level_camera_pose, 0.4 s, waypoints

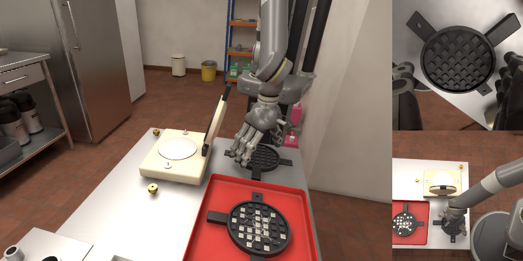R 218 458 642, -1 100 0, -87 -1 -49, 152, tips 0 -93 176, 30 91 178, 0 90 178, -30 90 179. Base. Camera 497, 0 51 86, 100 0 0
R554614410499600500413499451152t500500500i500500500m500500500r500500500 B500500500

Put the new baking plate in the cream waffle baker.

R554618411499600500413499451152m500501499
